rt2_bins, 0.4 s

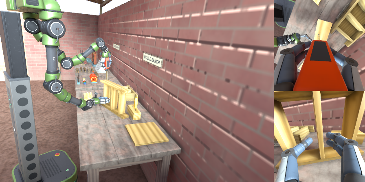R 546 -156 135, 99 -13 1, -13 -99 0, 36, tips 0 -27 145, 12 26 146, -12 26 147. L 605 -39 418, 3 -1 -100, 99 13 3, 35, tips 0 26 144, 12 -26 146, -12 -26 146. Base. Camera -316 -1448 745, 66 69 -31, 74 -67 8

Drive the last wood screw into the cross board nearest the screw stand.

0 128 128 128 128 128 128 181 128 128 128 128 128 128 128 128 128 128 127 126 128 128 128 214 128 128 128 128 128 128 128 128 128 128 128 128
